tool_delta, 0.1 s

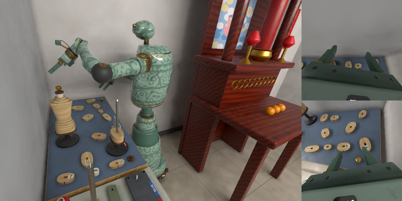R -421 538 1378, -51 65 -56, -74 0 67, 62. L -541 249 875, -73 65 -22, -29 0 96, 88. Base. Camera 1485, 3 42 91, 100 -8 0

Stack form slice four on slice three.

R500500500500500500500 L500500500 B500500491
